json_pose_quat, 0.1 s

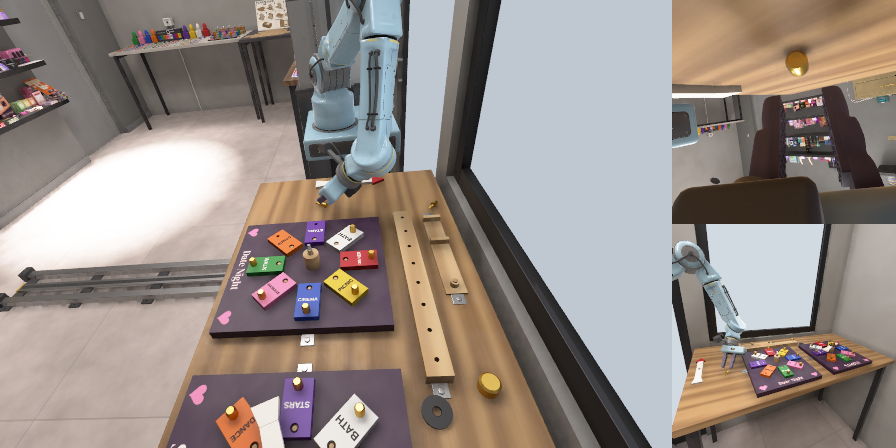R 468 -26 19, -37 -61 -70, 86 -51 -1, 24. Base. Camera 1169 35 471, -78 -6 -62, 1 99 -10
{"arm": {"position": [0.468, -0.026, 0.019], "rotation": [0.189, 0.799, 0.460, -0.338], "gripper": 0.024}, "base": [0.000, 0.000, 0.000]}

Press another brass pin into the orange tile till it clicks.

{"arm": {"position": [0.469, -0.026, 0.019], "rotation": [0.217, 0.783, 0.456, -0.363]}}
